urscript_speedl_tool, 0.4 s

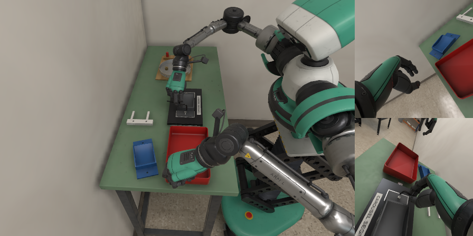R 1 600 697, 1 100 -8, -25 -8 -97, 0, tips 15 39 124, 24 54 126, 6 53 125, -10 43 56, -22 41 51. L 4 527 291, 0 100 -1, 100 0 -8, 21, tips 15 -29 124, 24 -65 125, 6 -64 125, -10 -40 66, -22 -39 60. Base. Camera 695, -1 71 71, 100 2 0

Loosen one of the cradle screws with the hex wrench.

speedl(in_tool([0.017, -0.036, -0.001, -0.03, -0.11, 1.34]), a=5) # right
rq_move(255) # right
set_thumb([0.000, 0.000, 0.000]) # right
set_index([0.000, 0.000, 0.000]) # right
set_middle([0.000, 0.000, 0.000]) # right
set_ring([0.000, 0.000, 0.000]) # right
set_little([0.000, 0.000, 0.000]) # right
speedl(in_tool([0.000, 0.000, 0.000, 0.00, 0.00, 0.00]), a=5) # left
rq_move(200) # left
set_thumb([0.000, 0.000, 0.000]) # left
set_index([0.000, 0.000, 0.000]) # left
set_middle([0.000, 0.000, 0.000]) # left
set_ring([0.000, 0.000, 0.000]) # left
set_little([0.000, 0.000, 0.000]) # left
set_base([0.000, 0.000, 0.000])
